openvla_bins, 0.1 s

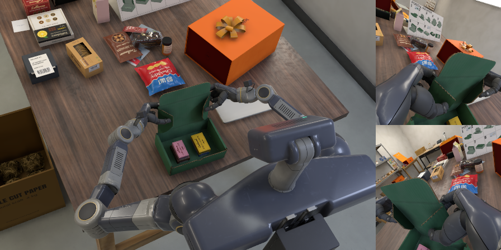R 59 -85 1676, -81 58 4, -51 -73 45, 32, tips 14 17 124, 24 64 125, 6 65 125, -10 41 66, -22 39 60. L -83 -39 1626, 81 8 58, 29 80 -52, 30, tips 14 -20 125, 24 -66 126, 6 -64 126, -10 -40 66, -21 -40 59. Base. Camera 1496, 10 -56 -82

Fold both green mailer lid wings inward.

128 128 128 128 128 128 71 128 128 128 128 127 128 128 127 128 128 128 128 128 128 128 129 128 128 128 127 127 70 128 128 128 128 128 128 128 129 128 128 128 128 128 128 128 128 128 128
